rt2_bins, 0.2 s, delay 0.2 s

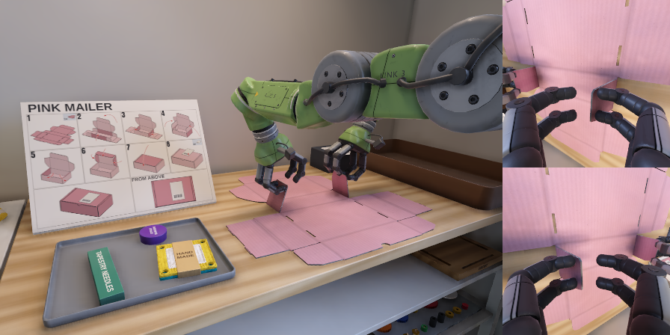R 664 -81 66, 1 45 -89, -2 89 45, 27, tips 18 -21 130, 18 21 130, -18 21 130, -18 -21 130. L 664 95 66, 1 -45 -89, 0 89 -45, 26, tips 18 21 130, 18 -21 130, -18 -21 130, -18 21 130. Base. Camera 15 547 353, 84 -45 -29, -46 -89 3

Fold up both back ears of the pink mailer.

0 128 139 114 128 128 128 194 128 128 128 128 128 128 128 128 128 128 127 128 128 117 114 128 128 128 197 128 129 128 128 125 128 128 125 128 128 129 128 128 128 128
